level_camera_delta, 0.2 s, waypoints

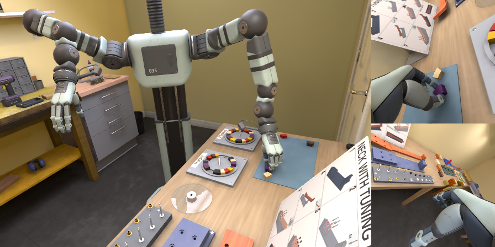R -355 254 602, 0 100 0, 1 0 -100, 81, tips 13 -10 103, 18 89 104, 3 90 105, -11 90 102. L 249 508 651, -1 100 0, -11 0 99, 8, tips 13 -25 104, 13 -54 105, 5 -36 62, -9 -34 55. Base. Camera 526, -4 43 90, 100 9 0

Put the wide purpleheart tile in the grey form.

R500500500 L500499500500500500492t501489496i502511496m500500497r500500498 B500500500
